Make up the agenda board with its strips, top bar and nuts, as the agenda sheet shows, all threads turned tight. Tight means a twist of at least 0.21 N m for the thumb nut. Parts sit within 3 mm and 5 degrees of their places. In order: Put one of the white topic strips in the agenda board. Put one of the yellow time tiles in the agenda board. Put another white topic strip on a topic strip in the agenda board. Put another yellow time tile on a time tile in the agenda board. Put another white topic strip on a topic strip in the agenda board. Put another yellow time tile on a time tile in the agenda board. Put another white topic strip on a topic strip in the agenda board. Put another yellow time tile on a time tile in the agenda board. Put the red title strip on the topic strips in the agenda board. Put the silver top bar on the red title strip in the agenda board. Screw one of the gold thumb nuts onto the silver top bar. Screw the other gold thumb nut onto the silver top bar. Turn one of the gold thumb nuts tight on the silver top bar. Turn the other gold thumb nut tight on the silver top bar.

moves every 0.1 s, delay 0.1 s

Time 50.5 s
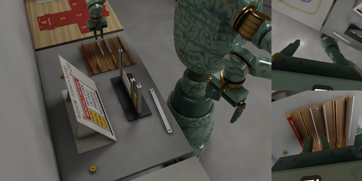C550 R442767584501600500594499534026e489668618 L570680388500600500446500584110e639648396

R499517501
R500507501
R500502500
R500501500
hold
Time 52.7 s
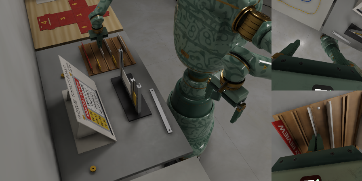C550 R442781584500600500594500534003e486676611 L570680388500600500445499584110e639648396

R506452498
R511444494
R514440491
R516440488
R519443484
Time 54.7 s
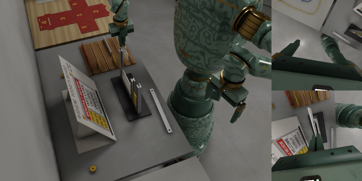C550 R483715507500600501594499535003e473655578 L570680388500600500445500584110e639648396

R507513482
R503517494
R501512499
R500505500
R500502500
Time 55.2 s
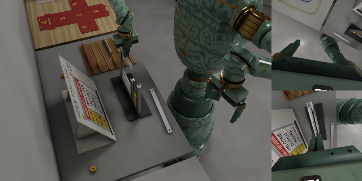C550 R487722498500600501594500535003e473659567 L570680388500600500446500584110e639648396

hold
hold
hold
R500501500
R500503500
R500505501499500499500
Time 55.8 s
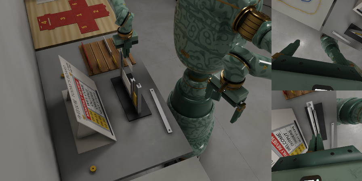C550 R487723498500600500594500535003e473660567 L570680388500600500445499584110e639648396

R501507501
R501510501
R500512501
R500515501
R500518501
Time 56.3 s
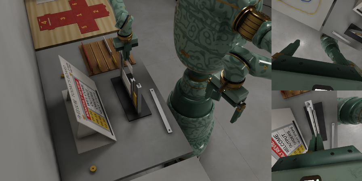C550 R487728498501600500594499535003e473663568 L570680388500600500445499584110e639648396

R500520501
R500521501
R500525500
R501531500
R501534501
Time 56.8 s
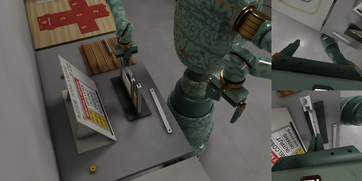C550 R487741498501600500594499535003e474671567 L570680388500600500445499584110e639648396

R500532501
R500523500
R501514500
R501506501
hold
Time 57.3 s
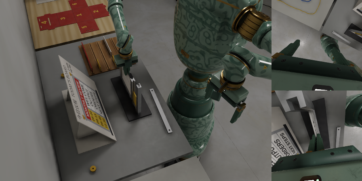C550 R487755498501600500594499535003e476678566 L570680388500600500445499584110e639648396

hold
R500499500500500500523
hold
hold
hold
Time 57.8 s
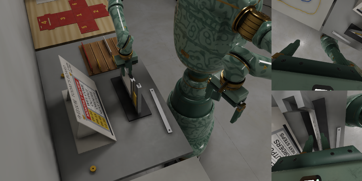C550 R487754498501600500594499535026e476677566 L570680388500600500445499584110e639648396

R500497500
R500483500
R500466501
R500450502
R499441504
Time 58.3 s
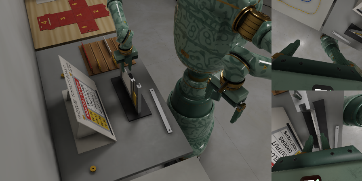C550 R487744498501600499594500535026e475673567 L570680388500600500445499584110e639648396

R492444517501500500500
R484454532
R477473547
R472490556
R470499559
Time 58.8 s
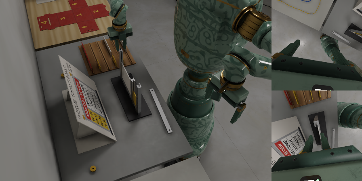C550 R477721517500600499594500535026e475657589 L570680388500600501445499584110e639648396

R469503558501500500500
R467512555
R465522549
R464536537
R466548523
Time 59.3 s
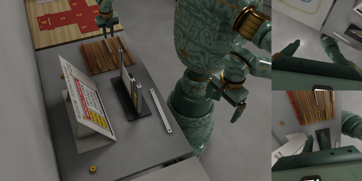C550 R461728543501600500594499535026e482658609 L570680388500600500445499584110e639648396

R469555509
R473558499500500501500
R477560494
R480558493
R488546495
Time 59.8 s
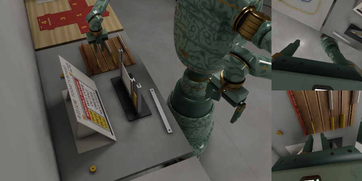C550 R446759545501600500594499535026e480670601 L570680388500600500445500584110e639648396

R495533497
R499519498
R500508499
hold
R500501500
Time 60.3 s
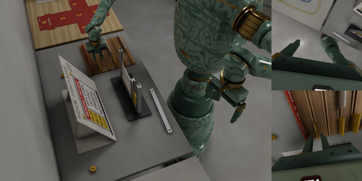C550 R443772544501600500594499535026e479679594 L570680388500600500445499584110e639648396

hold
hold
hold
R501508500
R501517500
R500521500
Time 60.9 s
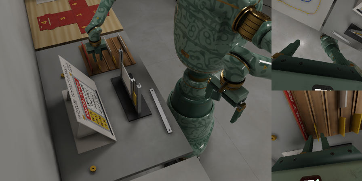C550 R444774544500600500594500535026e479681592 L570680388500600500445499584110e639648396

R500519500
R501510500
hold
R500500501
R500500501500500500474
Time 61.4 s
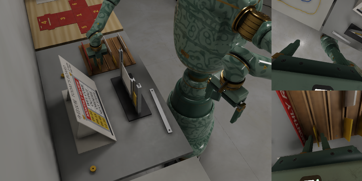C550 R444781544500600500594500535026e480684590 L570680388500600500445499584110e639648396

hold
hold
hold
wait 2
R500482500
R502464500
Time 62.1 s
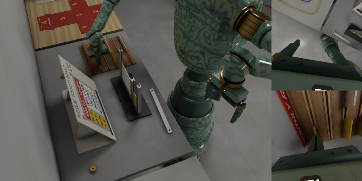C550 R443780544500600500594500535003e480682591 L570680388500600500445499584110e639648396

R508450502
R515441504500500500500
R520438505
R524438506e507468527
R525438505
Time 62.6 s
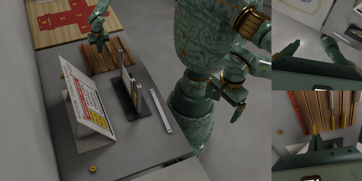C550 R450750546499600499594501535003e482666607 L570680388500600500445499584110e639648396

R526440503
R528443494
R531447481
R533460466
R532473452
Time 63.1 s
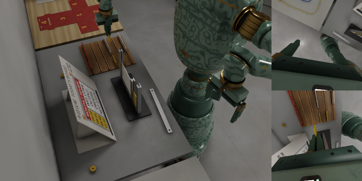C550 R466720541499600499594501535003e482656609 L570680388500600500445500584110e639648396

R530487444
R528495440
R527499439
R527499439
R527499439
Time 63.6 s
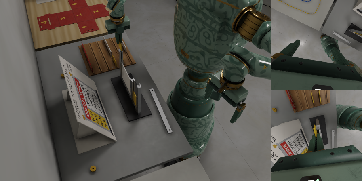C550 R480715513500600501594500535003e474655584 L570680388500600500445500584110e639648396

R527500439
R527500439499500500500
R526500440
R522503448499500500500
R518507459
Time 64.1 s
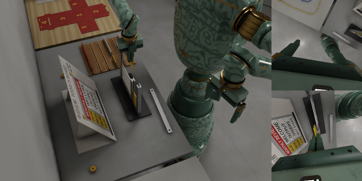C550 R495715477500600501594499535003e478656543 L570680388500600500445500584110e639648396

R511513476
R504516490
R501512497
R500506499
hold
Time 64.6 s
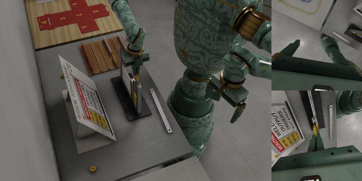C550 R499722467500600500594500535003e481660537 L570680388500600500446500584110e639648396

hold
R500500500
hold
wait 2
R500501501
R500503501
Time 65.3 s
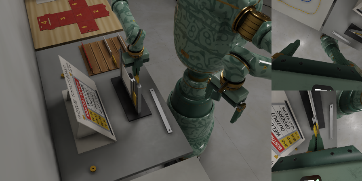C550 R499722467500600500594500535003e481660537 L570680388500600500445499584110e639648396

R500505500
R500508500
R501510500
R501512500
R500515500
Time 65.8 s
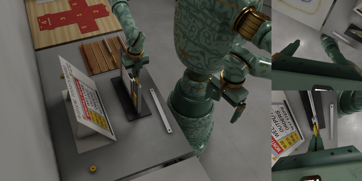C550 R499726467500600500594500535003e482663536 L570680388500600500445499584110e639648396

R500518499
R501519499
R501520500
R501526500
R500531500
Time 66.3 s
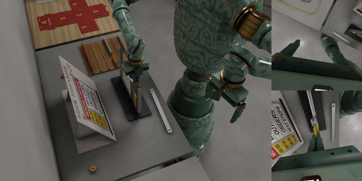C550 R499737467500600500594500535003e483670535 L570680388500600500446500584110e639648396

R500533500
R501532501
R501524501
R501515500
R500506501
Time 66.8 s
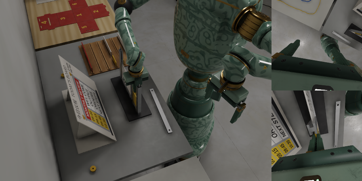C550 R499753467500600501594500535003e486679535 L570680388500600500445499584110e639648396

hold
R500500500
hold
R501499500500500500523
hold
